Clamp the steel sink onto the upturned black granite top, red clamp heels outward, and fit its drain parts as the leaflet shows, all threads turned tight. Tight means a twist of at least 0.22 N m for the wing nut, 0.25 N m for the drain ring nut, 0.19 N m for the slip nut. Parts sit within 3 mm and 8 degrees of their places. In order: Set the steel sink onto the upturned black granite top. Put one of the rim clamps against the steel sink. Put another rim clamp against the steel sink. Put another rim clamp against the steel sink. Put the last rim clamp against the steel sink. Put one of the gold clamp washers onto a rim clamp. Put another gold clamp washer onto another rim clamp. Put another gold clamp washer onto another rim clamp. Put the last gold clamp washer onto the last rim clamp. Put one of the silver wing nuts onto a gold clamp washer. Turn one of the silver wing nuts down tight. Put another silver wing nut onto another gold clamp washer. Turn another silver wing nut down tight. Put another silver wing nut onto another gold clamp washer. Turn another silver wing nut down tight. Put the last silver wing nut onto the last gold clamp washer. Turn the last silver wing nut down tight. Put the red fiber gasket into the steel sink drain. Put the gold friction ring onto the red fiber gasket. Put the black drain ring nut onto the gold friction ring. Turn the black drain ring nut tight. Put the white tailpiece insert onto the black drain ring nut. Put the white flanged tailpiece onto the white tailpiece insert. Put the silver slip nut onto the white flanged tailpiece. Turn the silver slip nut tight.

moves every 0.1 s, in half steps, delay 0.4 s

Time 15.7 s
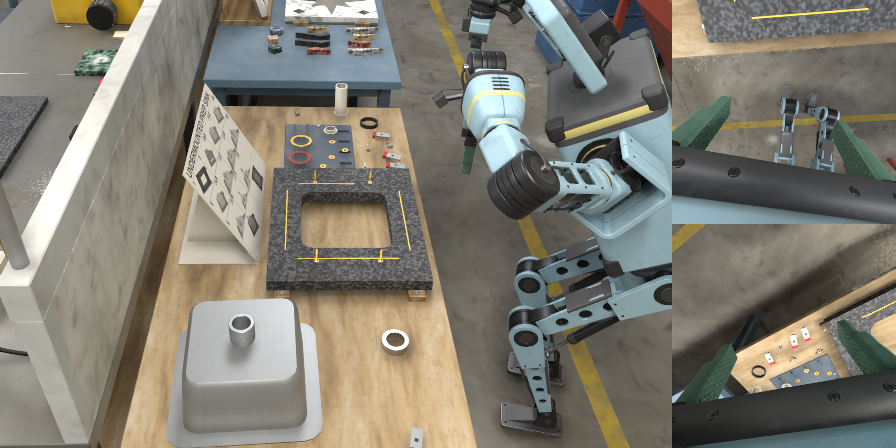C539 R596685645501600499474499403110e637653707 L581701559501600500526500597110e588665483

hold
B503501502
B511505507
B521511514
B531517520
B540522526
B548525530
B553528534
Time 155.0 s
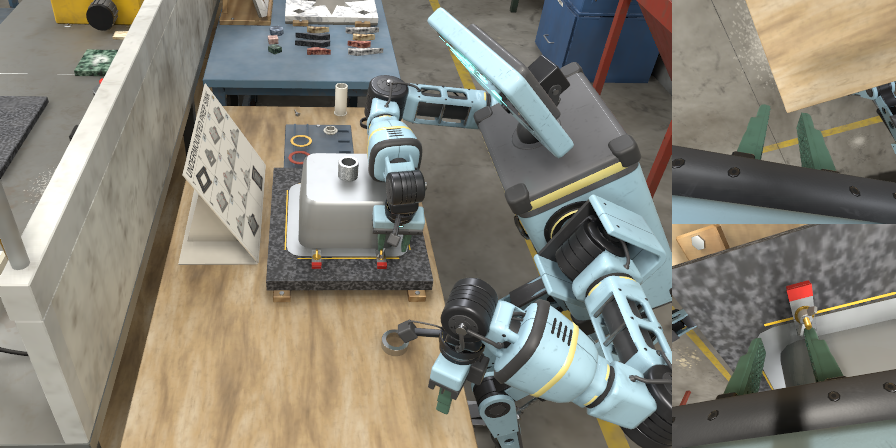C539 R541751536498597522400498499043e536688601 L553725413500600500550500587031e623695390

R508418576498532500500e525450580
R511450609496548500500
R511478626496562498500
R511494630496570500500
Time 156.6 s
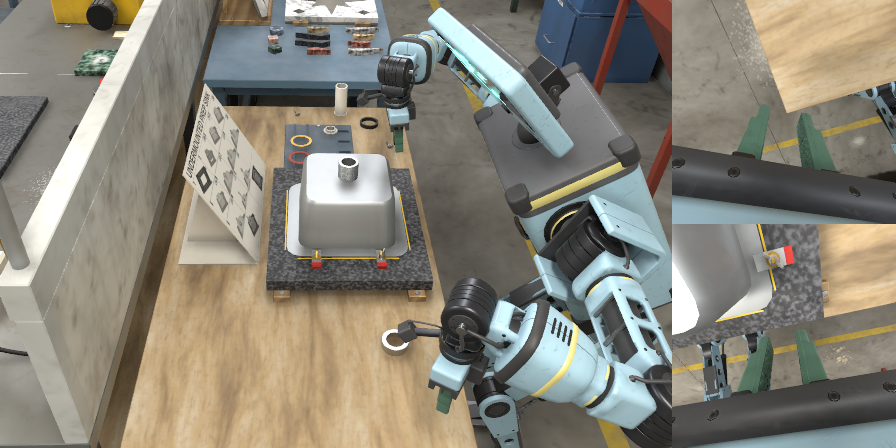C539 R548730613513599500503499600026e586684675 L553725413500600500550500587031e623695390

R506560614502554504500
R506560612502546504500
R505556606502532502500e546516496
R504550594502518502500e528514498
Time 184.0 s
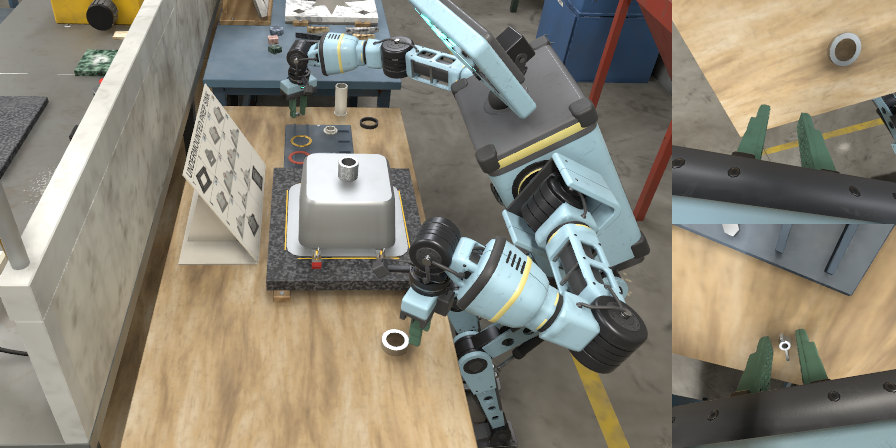C539 R476769718496600506419500442026e552703692 L544725448500600500550500587031e614695424

hold
R500486500
R502474496500504500500
R505468469500524500500
R511470441500544500500
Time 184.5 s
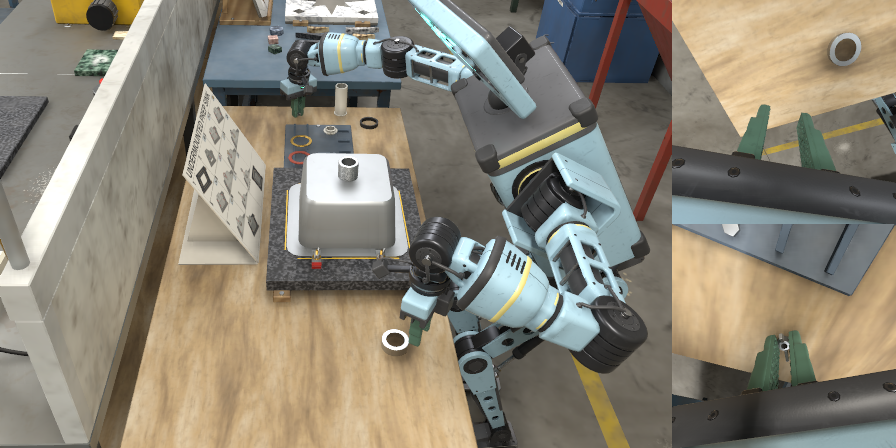C539 R476769718496600506419500442012e552703692 L544725448500600500550500587031e614695424

R514474427500560500500
R515478422500572500500
R513480421500576500500
R513482421500582500500
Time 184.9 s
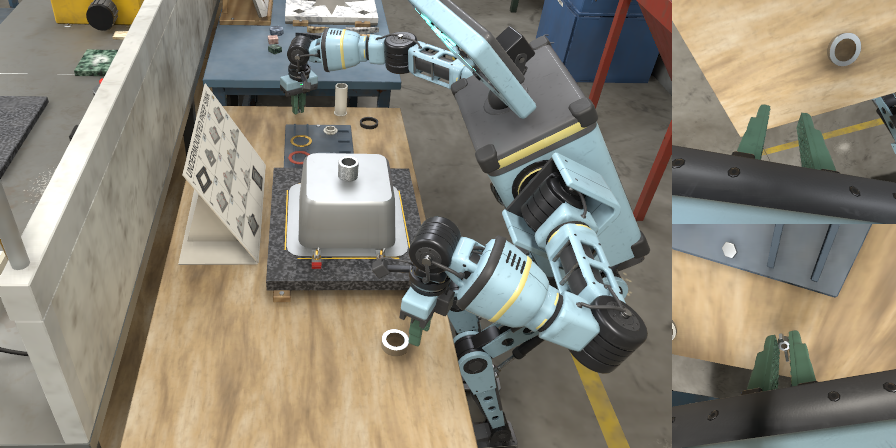C539 R477764714496600506412500453012e554700694 L544725448500600500550500587031e614695424

R513484421498586500500
R513486423498590500500e496486494
R513486423500592500500
R514484425500592500500
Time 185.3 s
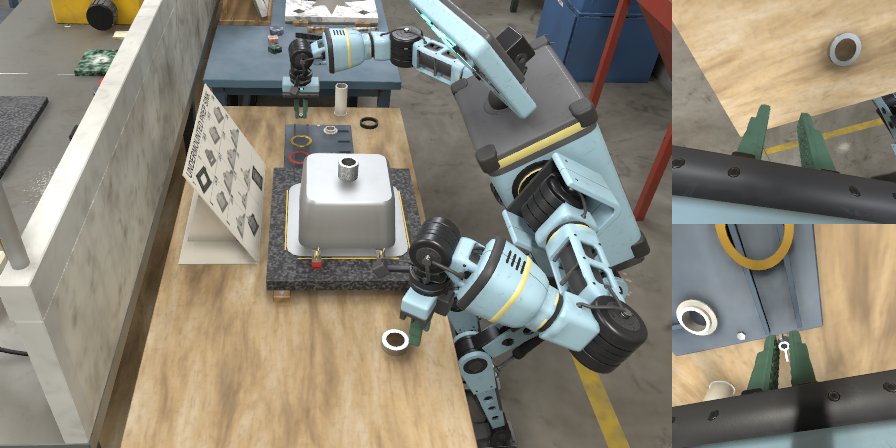C539 R480759697500600508400500504012e557697698 L544725448500600500550500587031e614695424

R514486425500592500500
R514486427500592500500
R514486425500594500500
R511486423500596502500
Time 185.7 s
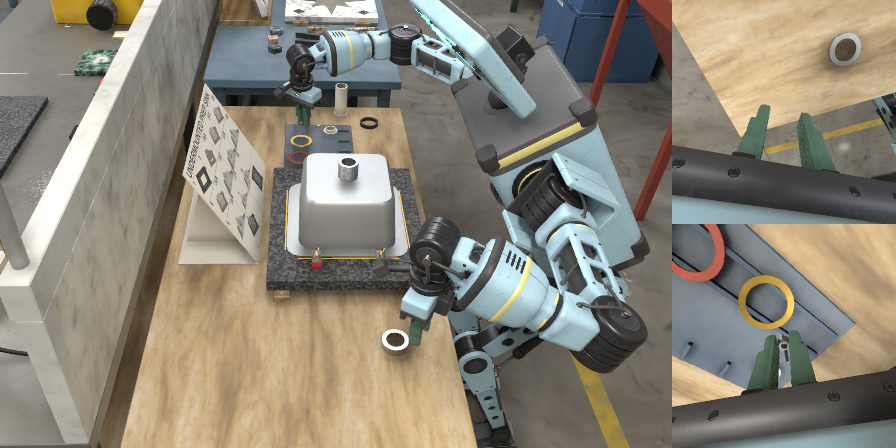C539 R483755679505600506425500566012e556695697 L544725448500600500550500587031e614695424

R511486423500594502500e487488487
R512486425498592500500e487488487
R512484425498592500500e485492485
R513486421500592500500e485490483
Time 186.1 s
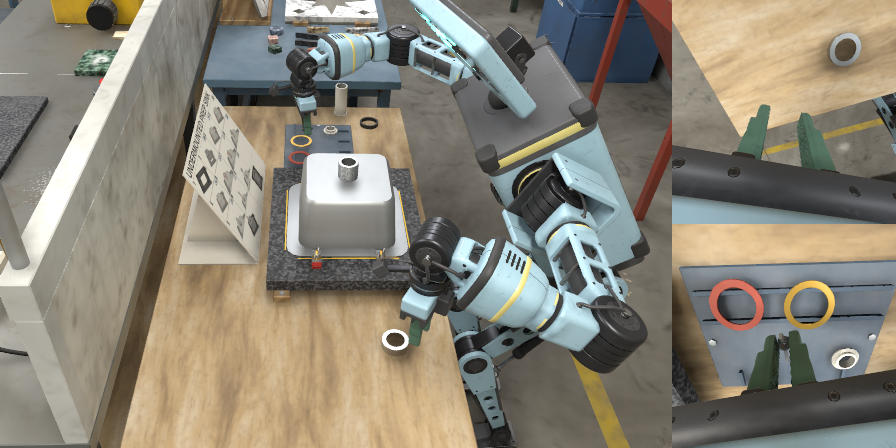C539 R486752663507600501486500599012e554694694 L544725448500600500550500587031e614695424

R511482419500592500500
R513484415500590500500
R512484411500588500500
R515482396500584502500
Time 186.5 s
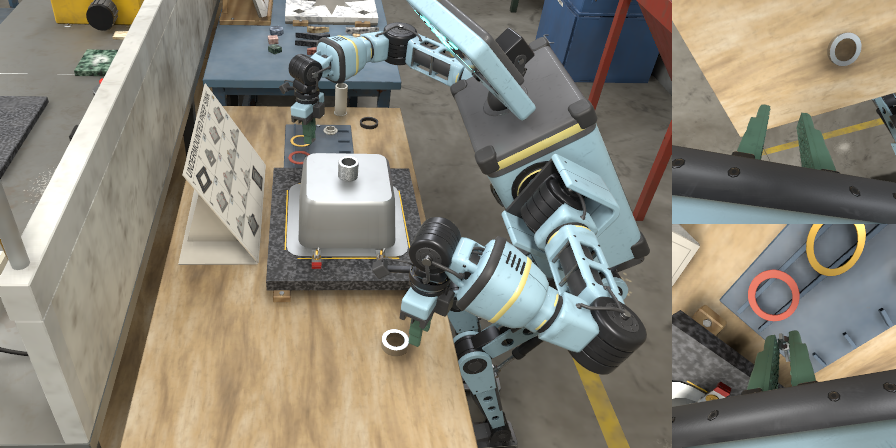C539 R489750648506600497545500589012e551692692 L544725448500600500550500587031e614696424

R517482388498576502500
R514488402498550500500e468484451
R510496429500522498500e474486456
R507510463500508500500
